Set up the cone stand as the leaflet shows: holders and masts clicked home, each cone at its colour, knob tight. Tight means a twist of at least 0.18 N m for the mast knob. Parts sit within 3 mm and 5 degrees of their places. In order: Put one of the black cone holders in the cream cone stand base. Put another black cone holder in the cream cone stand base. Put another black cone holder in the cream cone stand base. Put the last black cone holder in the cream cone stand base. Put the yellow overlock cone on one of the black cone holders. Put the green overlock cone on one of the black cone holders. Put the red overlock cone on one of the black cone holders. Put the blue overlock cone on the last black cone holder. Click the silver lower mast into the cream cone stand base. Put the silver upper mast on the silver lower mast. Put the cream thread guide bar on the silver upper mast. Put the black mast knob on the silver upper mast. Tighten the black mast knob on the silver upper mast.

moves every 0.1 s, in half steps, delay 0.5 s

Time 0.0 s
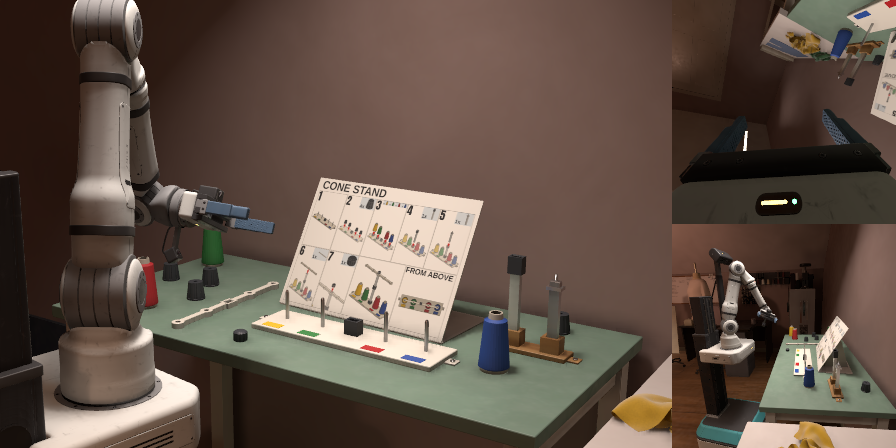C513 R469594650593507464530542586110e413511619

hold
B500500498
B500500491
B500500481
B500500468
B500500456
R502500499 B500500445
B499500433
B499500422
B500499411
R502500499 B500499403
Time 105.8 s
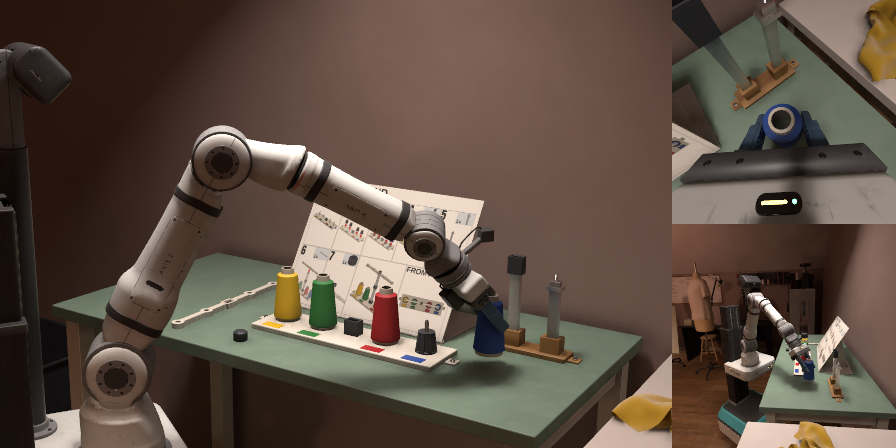C513 R575643658559577525538500408049e452562635

R447502526502478501500
R468522516501488502500
R486522506
hold
hold
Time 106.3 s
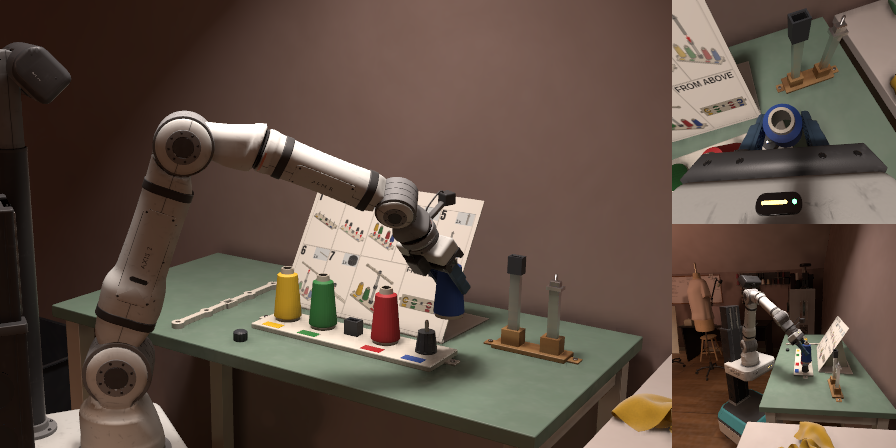C513 R555629669548577542566500425049e437556634

hold
R501508502498500499500
R501520502498498499500
R501532502
R500538500
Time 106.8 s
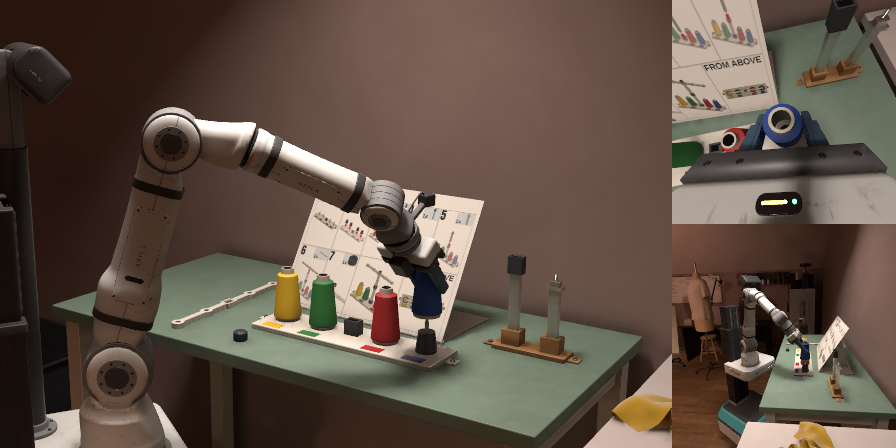C513 R547631673543577548574501432049e434555634

R500542500
R500542500
R500538500
R498532499
R500524500
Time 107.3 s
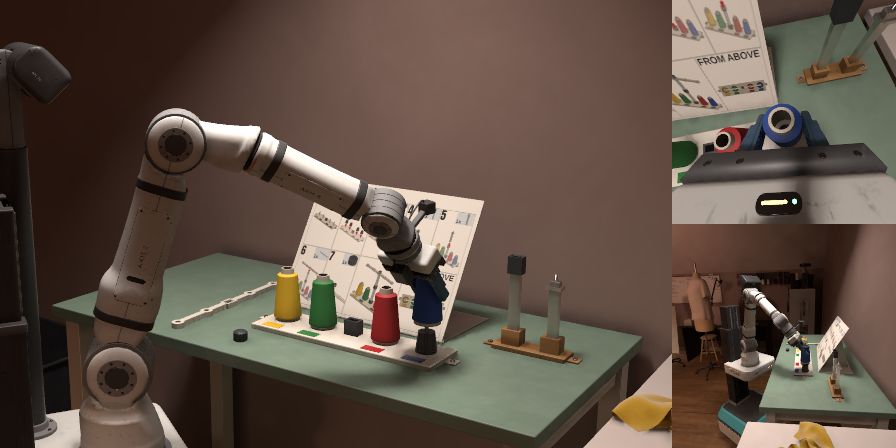C513 R548636673543577547574500433049e435556634

R500520500
R500516500
R500510500
hold
hold
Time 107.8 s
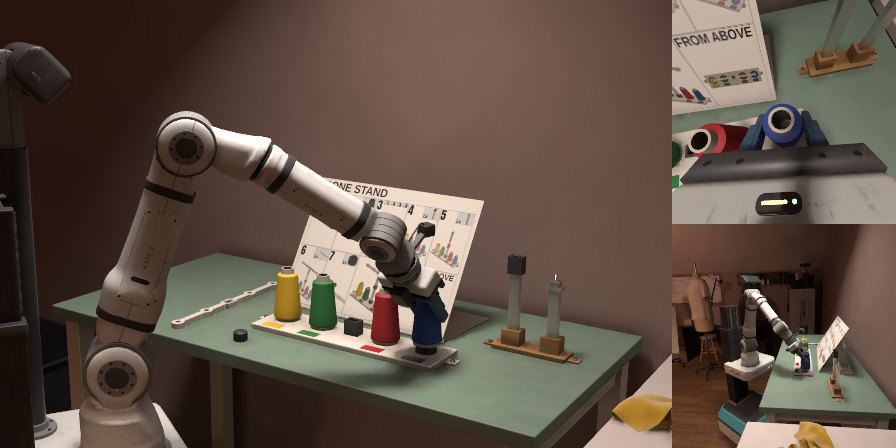C513 R548646673543577547574500433049e439557635

hold
R500500500500500500521
hold
hold
hold
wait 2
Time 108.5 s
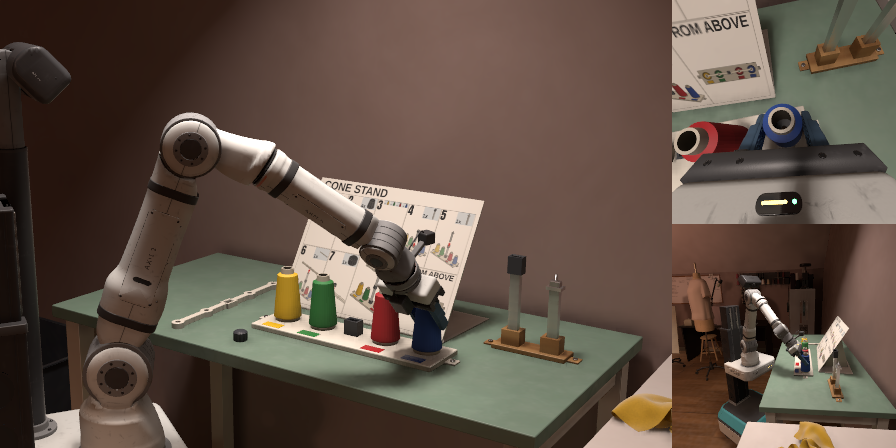C513 R548649673543577547574500433049e441557635

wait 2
R489478488
R479452477
R476428468
R486420469500500500474
R523424486500496500500
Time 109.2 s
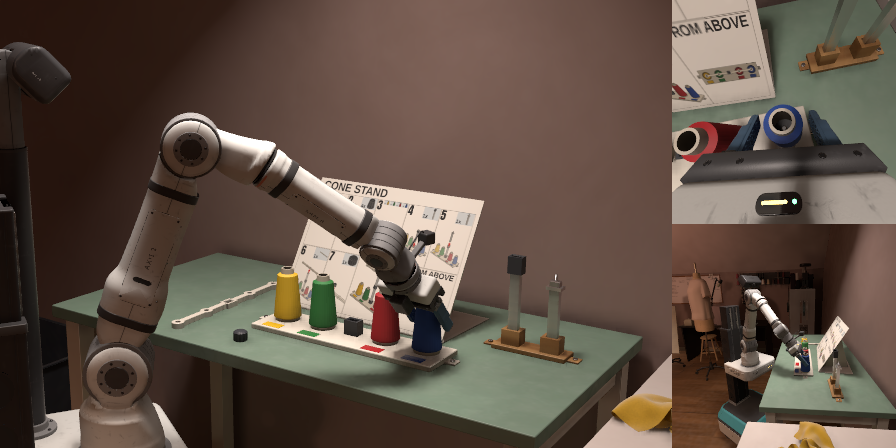C513 R548649673543577547574500433070e441557635

R562436507500492500500
R591458522500490500500
R599472526500490500500
R601482527500492500500
R602490527500492500500
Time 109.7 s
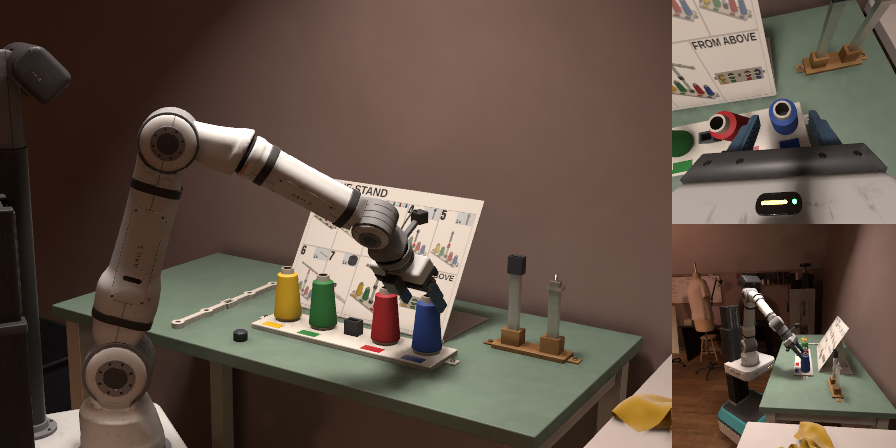C513 R544636668543577548574500433070e432555632

R596498529501492498500
R587506531501492498500
R566518529
R545526525501498498500
R518518516
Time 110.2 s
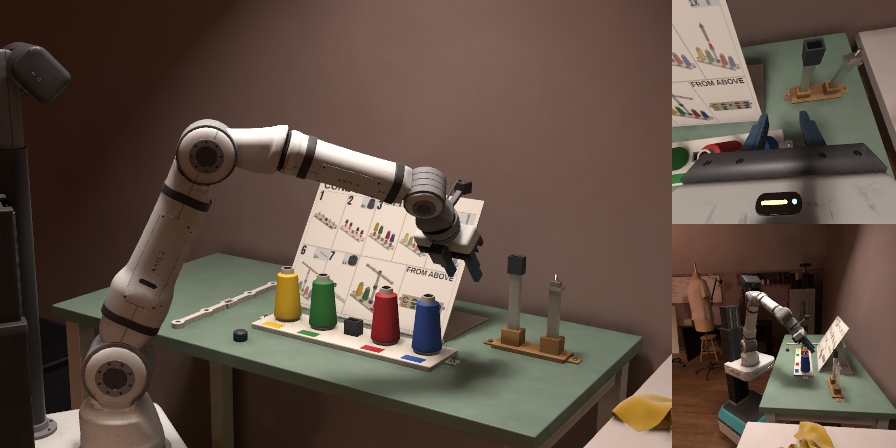C513 R566625672538577550579500439044e451561634

R505506505
hold
hold
R506518508502500501500
R512534518
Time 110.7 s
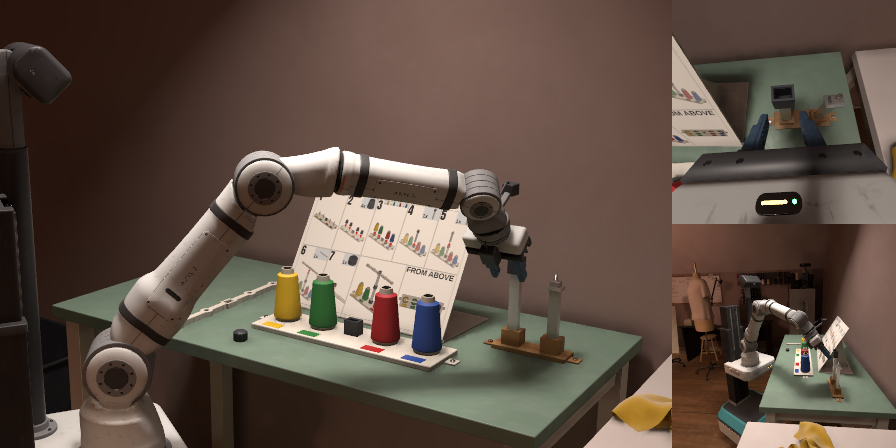C513 R586628679536577552583500444044e471574638

R517542521
R513536520
R510530515
R509526513502500501500
R506514508
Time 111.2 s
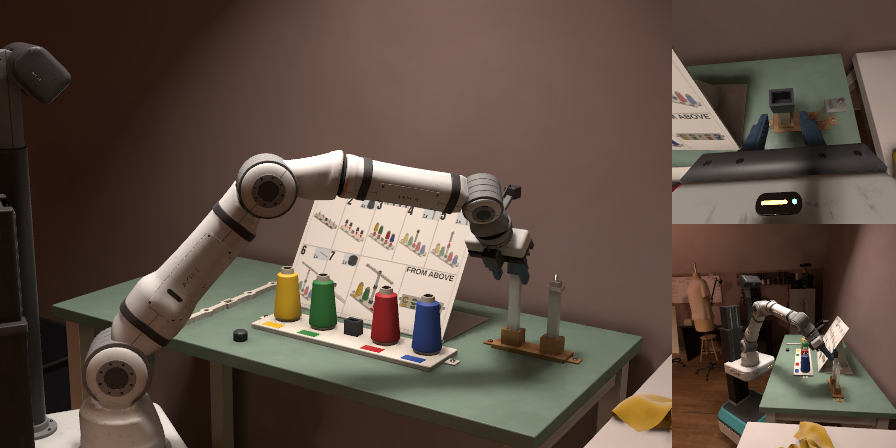C513 R587630680536577553583500444044e472575638

R501504502
hold
R500500500500500500460
R500500500500500500460
R500500500500500500460
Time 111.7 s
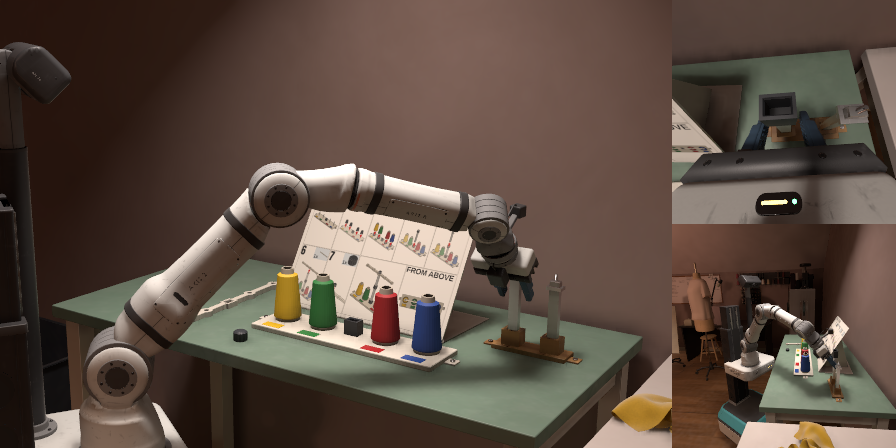C513 R590640685536577553583501444044e477580641

hold
R500500500500500500466
hold
hold
hold
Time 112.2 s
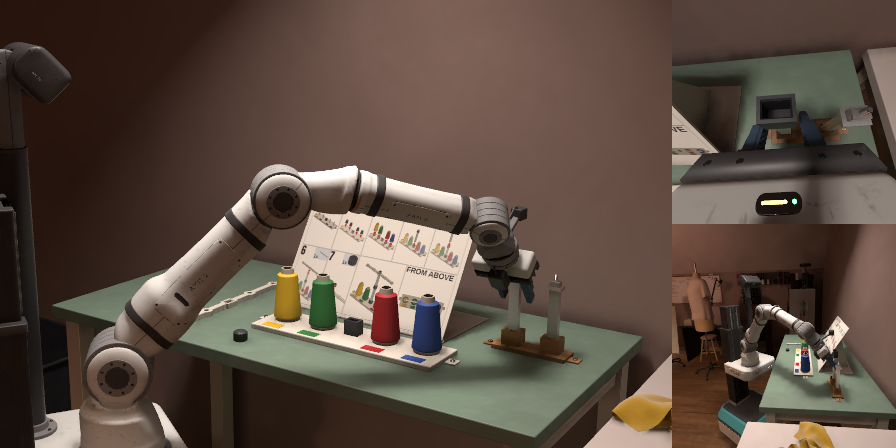C513 R590640685536576554583501444038e477580641

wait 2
R498480499
R498460499
R494436498
R487424501
R462416504
